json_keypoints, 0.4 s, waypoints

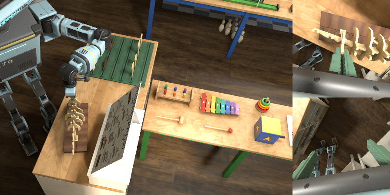R 433 -345 374, 0 0 -100, 0 -100 0, 110. L 460 156 222, 0 1 -100, 85 -53 0, 5. Base. Camera 1369 -210 1567, -41 42 -81, 61 79 9
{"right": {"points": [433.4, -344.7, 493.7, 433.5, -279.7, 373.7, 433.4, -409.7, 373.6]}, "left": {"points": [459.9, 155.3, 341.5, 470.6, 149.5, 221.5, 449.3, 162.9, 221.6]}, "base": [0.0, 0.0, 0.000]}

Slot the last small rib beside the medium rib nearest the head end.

{"right": {"points": [433.5, -345.0, 493.6, 433.5, -279.9, 373.6, 433.4, -409.9, 373.5]}, "left": {"points": [460.1, 156.0, 334.4, 468.5, 151.7, 214.3, 451.4, 162.5, 214.4]}}
